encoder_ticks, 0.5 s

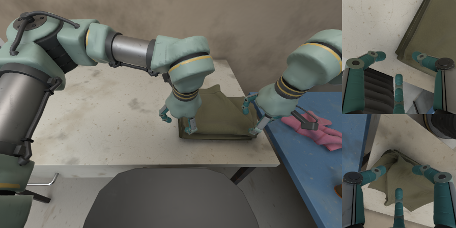R joints 97 61 -82 132 -127 117 121, 403 -275 898, 19 0 -98, 1 100 0, 60, tips 0 -38 146, 33 19 146, -33 19 147. L joints 104 9 -90 116 -126 110 41, 406 -34 899, 24 0 -97, 84 -50 21, 60, tips 0 38 147, 33 -19 146, -33 -19 147. Torso joints 229. Base. Head 0 48. Camera 104 -2 1263, 67 0 -75, 0 -100 0
3156,2747,1119,3546,603,3375,3430,60,0,-38,146,33,19,146,-33,19,147,3228,2147,1027,3362,617,3299,2516,60,0,38,147,33,-19,146,-33,-19,147,229,0,0,2048,2048,2594

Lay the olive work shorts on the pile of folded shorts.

3255,2675,1088,3358,676,3490,3269,60,0,-38,146,33,19,147,-33,19,147,3290,2299,1050,3317,749,3327,2310,60,0,39,146,33,-19,146,-34,-19,147,229,0,0,2048,2048,2594
